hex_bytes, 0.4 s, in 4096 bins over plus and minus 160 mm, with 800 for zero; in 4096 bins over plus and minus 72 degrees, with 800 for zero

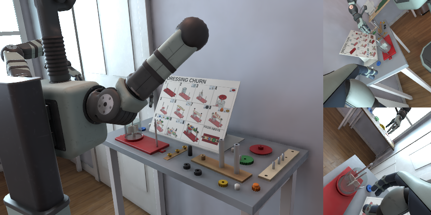R -80 281 1059, -2 100 7, -60 -7 80, 28, tips 13 19 104, 20 59 105, 6 60 105, -8 33 55. L -474 240 1333, 1 100 -1, -93 1 36, 81, tips 12 11 103, 20 -90 104, 5 -89 105, -8 -34 55. Base. Camera 469, -2 27 96, 100 7 0

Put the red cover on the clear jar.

6092FC74E80E7F48DE9CE80080080080080D800800800800800800800800800800800800800000800800800800800800800800800800800800800800800
